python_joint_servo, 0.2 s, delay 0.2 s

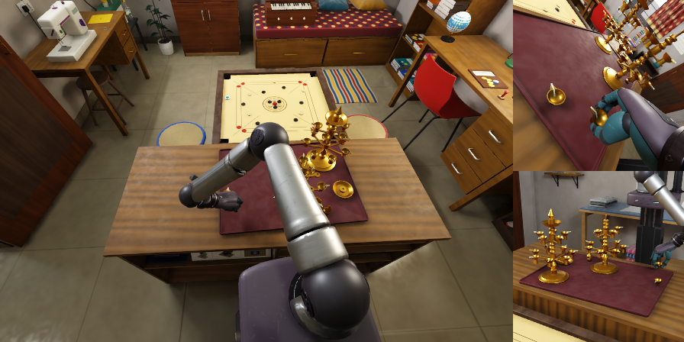R joints -12 84 45 84 93 -86 -19, 451 209 849, -6 -9 -99, 34 -94 7, 12, tips 15 35 123, 24 62 124, 6 62 124, -10 43 56, -22 42 51. Torso joints 842. Base. Head -6 54. Camera 15 149 1717, 58 -6 -81, -10 -100 0
arm.servo_j([-0.216, 1.469, 0.781, 1.466, 1.631, -1.503, -0.327])
arm.gripper.move(0.012)
arm.move_thumb(0.015, 0.035, 0.123)
arm.move_index(0.024, 0.062, 0.124)
arm.move_middle(0.006, 0.062, 0.124)
arm.move_ring(-0.010, 0.043, 0.056)
arm.move_little(-0.022, 0.042, 0.051)
torso.move(0.842)
base.move(0.000, 0.000, 0.000)
head.move(-0.099, 0.951)

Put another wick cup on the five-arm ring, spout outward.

arm.servo_j([-0.015, 1.381, 0.874, 1.622, 1.959, -1.573, 0.078])
arm.gripper.move(0.000)
arm.move_thumb(0.016, 0.041, 0.121)
arm.move_index(0.023, 0.058, 0.123)
arm.move_middle(0.006, 0.059, 0.123)
arm.move_ring(-0.010, 0.044, 0.056)
arm.move_little(-0.021, 0.041, 0.052)
head.move(-0.099, 0.950)
